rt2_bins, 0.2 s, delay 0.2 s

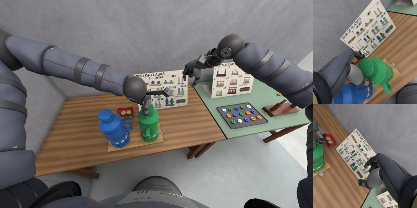R 574 -127 1156, 0 0 -100, 80 59 0, 27, tips 15 17 124, 15 76 125, 7 43 74, -10 40 66, -21 39 59. L 449 77 1070, -10 -1 -99, -99 -4 10, 68, tips 15 -5 124, 24 -89 125, 6 -89 125, -10 -40 66, -21 -39 60. Base. Camera 128 7 1483, 65 5 -76, 7 -100 0

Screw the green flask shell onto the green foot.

0 128 128 128 128 128 128 182 128 128 128 128 128 128 128 128 128 128 128 128 128 128 128 128 128 128 129 128 215 73 128 128 128 128 128 128 128 128 128 128 128 128 128 128 128 128 128 128
